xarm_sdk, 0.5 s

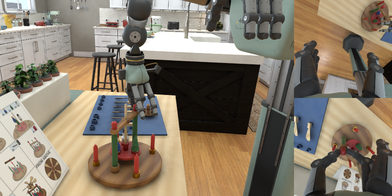R 508 -56 197, -4 -4 -100, -29 96 -3, 10, tips 0 -15 144, 23 88 140, 0 14 146, -23 87 142. L 418 301 478, 0 0 -100, 0 -100 0, 126, tips 0 76 145, 23 -74 147, 0 -74 147, -23 -74 147. Base. Camera 683 680 493, -26 -90 -34, -96 27 3
right.set_servo_cartesian([508.4, -55.7, 196.5, -178.4, -2.9, -163.3])
right.set_gripper_position(70)
right.move_thumb(0.0, -14.5, 143.7)
right.move_index(23.0, 87.6, 140.3)
right.move_middle(0.0, 13.6, 145.5)
right.move_ring(-23.0, 86.6, 141.5)
left.set_servo_cartesian([417.7, 301.2, 478.4, 179.9, 0.2, 0.0])
left.set_gripper_position(850)
left.move_thumb(0.0, 75.7, 144.9)
left.move_index(23.0, -74.0, 146.6)
left.move_middle(0.0, -74.0, 146.6)
left.move_ring(-23.0, -74.0, 146.5)
base.move(0.0, 0.0, 0.0)

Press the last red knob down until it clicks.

right.set_servo_cartesian([508.3, -55.3, 200.6, -178.4, -2.9, -163.3])
right.set_gripper_position(0)
right.move_thumb(0.0, 9.4, 130.7)
right.move_index(23.0, 80.6, 144.3)
right.move_middle(0.0, -23.3, 122.5)
right.move_ring(-23.0, 88.8, 140.4)
left.set_servo_cartesian([417.6, 301.2, 478.4, 180.0, 0.1, 0.0])
